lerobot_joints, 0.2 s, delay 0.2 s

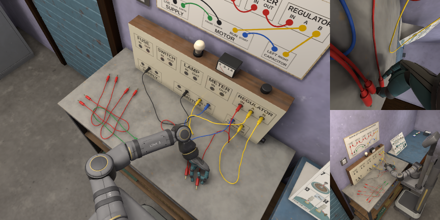R joints -72 101 -80 98 48 78 35, 392 -25 811, -62 -26 -74, 38 -92 0, 15, tips 12 20 104, 13 59 105, 5 36 62. Torso joints 544. Base. Camera 143 -58 1739, 40 32 -86, 62 -79 0
{"j1.pos": -71.8, "j2.pos": 101.3, "j3.pos": -80.3, "j4.pos": 97.8, "j5.pos": 48.3, "j6.pos": 78.2, "j7.pos": 35.2, "grip.pos": 19, "thumb_x.pos": 12.3, "thumb_y.pos": 19.9, "thumb_z.pos": 104.5, "index_x.pos": 12.9, "index_y.pos": 59.0, "index_z.pos": 105.2, "middle_x.pos": 5.4, "middle_y.pos": 36.2, "middle_z.pos": 62.1, "t1.pos": 543.7, "forward.pos": 0.0, "left.pos": 0.0, "turn_left.pos": 0.0}

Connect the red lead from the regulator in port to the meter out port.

{"j1.pos": -72.3, "j2.pos": 101.5, "j3.pos": -79.9, "j4.pos": 98.4, "j5.pos": 48.5, "j6.pos": 77.1, "j7.pos": 34.7, "grip.pos": 0, "thumb_x.pos": 12.9, "thumb_y.pos": 27.0, "thumb_z.pos": 104.6, "index_x.pos": 12.7, "index_y.pos": 52.5, "index_z.pos": 105.4, "middle_x.pos": 5.4, "middle_y.pos": 36.2, "middle_z.pos": 61.8, "t1.pos": 543.6, "forward.pos": 0.0, "left.pos": 0.0, "turn_left.pos": 0.0}
